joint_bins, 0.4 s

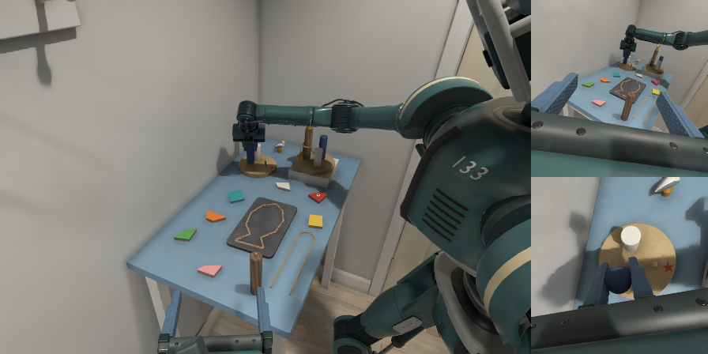R joints 53 52 -47 61 -146 87 85, 528 -584 96, 4 -50 -86, -99 -11 1, 26. L joints 14 35 1 105 -65 74 -64, 447 177 263, 20 -98 -7, -98 -20 -5, 110. Torso joints 404. Base. Camera 351 457 673, 9 -82 -56, -99 -12 2

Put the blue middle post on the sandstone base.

126 127 127 125 127 124 129 1 128 128 128 128 128 128 128 255 128 128 128 128
